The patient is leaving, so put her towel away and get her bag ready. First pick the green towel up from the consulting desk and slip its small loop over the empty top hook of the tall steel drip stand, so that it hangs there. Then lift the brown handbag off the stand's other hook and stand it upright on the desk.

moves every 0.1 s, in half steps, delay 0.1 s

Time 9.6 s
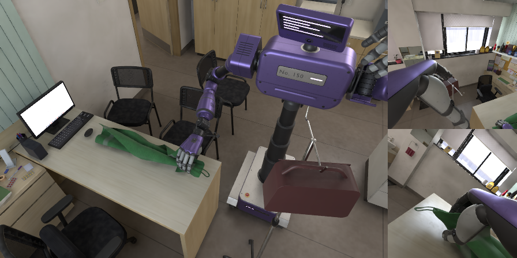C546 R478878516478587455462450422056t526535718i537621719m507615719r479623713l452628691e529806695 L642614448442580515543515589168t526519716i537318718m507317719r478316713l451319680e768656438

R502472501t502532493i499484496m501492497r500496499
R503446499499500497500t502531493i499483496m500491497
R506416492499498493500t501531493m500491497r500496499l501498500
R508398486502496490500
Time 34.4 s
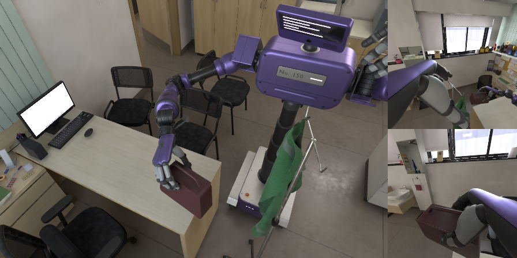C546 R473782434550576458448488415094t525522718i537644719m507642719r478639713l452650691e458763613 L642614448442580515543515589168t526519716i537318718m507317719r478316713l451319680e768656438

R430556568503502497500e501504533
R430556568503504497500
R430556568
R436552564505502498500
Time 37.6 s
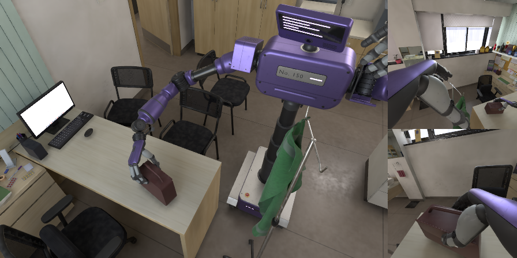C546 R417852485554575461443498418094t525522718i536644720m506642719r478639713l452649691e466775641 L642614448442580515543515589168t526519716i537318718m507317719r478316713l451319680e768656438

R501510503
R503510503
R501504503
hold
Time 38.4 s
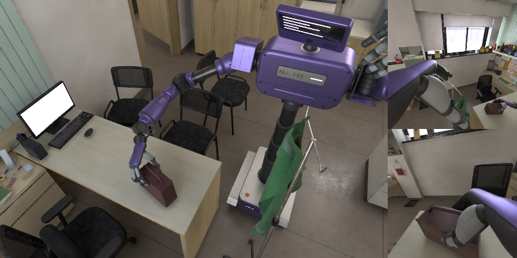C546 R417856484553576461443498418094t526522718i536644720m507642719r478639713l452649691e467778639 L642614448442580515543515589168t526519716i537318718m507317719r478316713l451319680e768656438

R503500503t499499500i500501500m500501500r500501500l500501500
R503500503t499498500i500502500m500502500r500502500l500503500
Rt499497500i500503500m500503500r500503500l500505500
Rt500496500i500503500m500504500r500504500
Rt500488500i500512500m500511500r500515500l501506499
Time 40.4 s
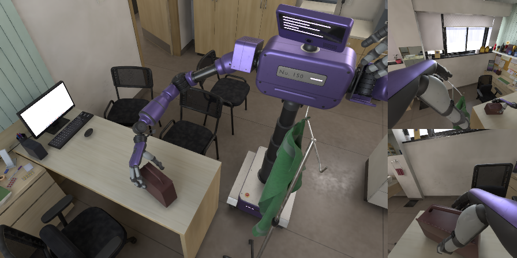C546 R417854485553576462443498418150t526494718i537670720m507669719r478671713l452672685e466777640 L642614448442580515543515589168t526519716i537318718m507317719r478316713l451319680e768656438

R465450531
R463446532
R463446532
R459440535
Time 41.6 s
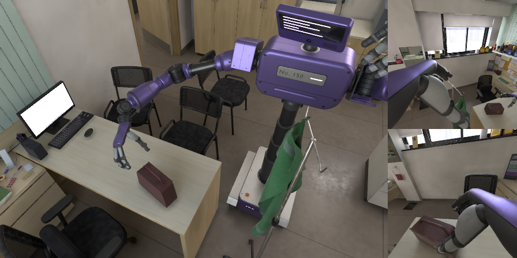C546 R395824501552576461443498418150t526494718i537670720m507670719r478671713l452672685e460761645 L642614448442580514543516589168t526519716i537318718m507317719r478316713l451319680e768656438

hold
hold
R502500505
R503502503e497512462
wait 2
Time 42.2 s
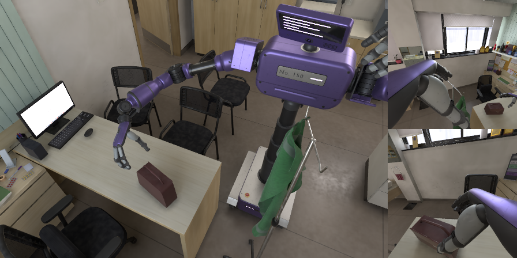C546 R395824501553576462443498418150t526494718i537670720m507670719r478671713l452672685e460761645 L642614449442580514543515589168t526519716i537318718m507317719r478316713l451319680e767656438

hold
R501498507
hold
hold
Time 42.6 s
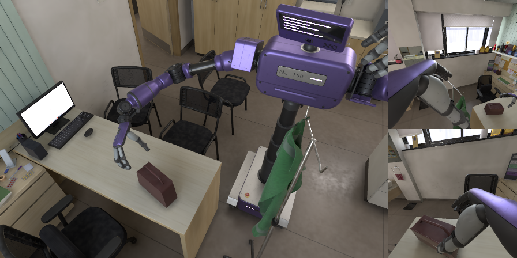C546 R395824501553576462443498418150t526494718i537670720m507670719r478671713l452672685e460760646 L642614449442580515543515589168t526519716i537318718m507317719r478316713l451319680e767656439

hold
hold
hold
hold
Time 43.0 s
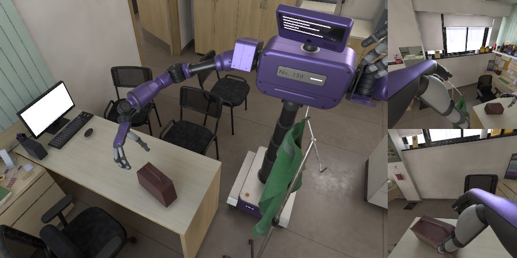C546 R395824501553576462443498418150t526494718i537670720m507670719r478671713l452672685e460760646 L642614448442580515543515589168t526519716i537318718m507317719r478316713l451319680e767656438

hold
hold
hold
hold
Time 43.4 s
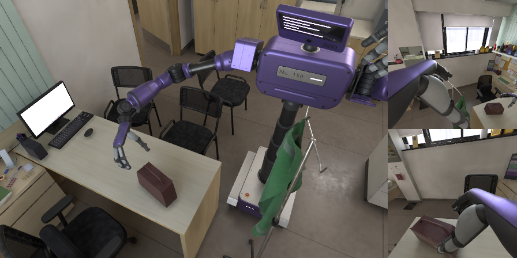C546 R395824501553576462443498418150t526494718i537670720m507670719r478671713l452672685e460760646 L642614449442580515543515589168t526519716i537318718m507317719r478316713l451319680e767656438

done
